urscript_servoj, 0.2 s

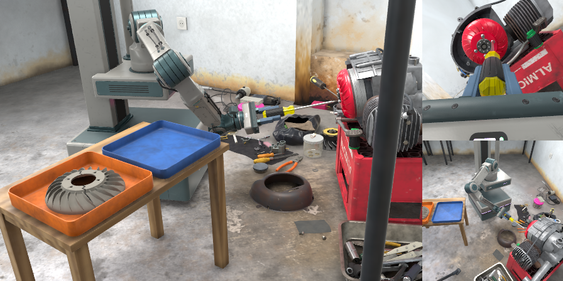R joints 59 96 31 114 -64 -84 -4, 562 -71 354, 97 14 19, 22 -78 -58, 31. Torso joints 107. Base. Camera 746 -1589 952, -25 87 -42, 97 25 -6
servoj([1.0380, 1.6824, 0.5469, 1.9975, -1.1195, -1.4657, -0.0694])
rq_move(184)
set_torso([0.107])
set_base([0.000, 0.000, 0.0000])

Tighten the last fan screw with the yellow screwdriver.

servoj([0.9495, 1.6327, 0.4809, 1.9951, -1.0560, -1.5553, -0.5758])
rq_move(206)
set_base([0.000, 0.000, -0.0002])
